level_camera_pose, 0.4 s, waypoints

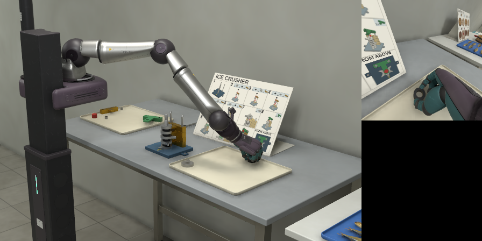R 284 794 2044, 13 89 43, 96 0 -29, 16, tips 16 24 124, 15 66 125, 7 44 68, -10 40 61, -21 40 55. Base. Camera 813, 0 30 95, 100 0 0
R571698761513589543596500471016t500500500i500500500m500500500r500500500l500500500 B500500500

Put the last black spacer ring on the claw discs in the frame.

R570697761513589543596500471001t501516496i503485496m500500496r500501496l500500497
